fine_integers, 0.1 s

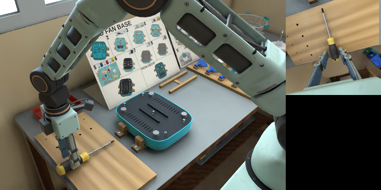R 521 228 840, 0 0 -100, -100 7 0, 44. Base. Camera -25 461 1469, 57 -57 -59, -71 -70 -1
52148,22758,84004,21435,-22954,-67,4412,0,0,0

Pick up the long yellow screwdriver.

52007,22759,82404,21447,-22973,-58,4412,-5,8,0
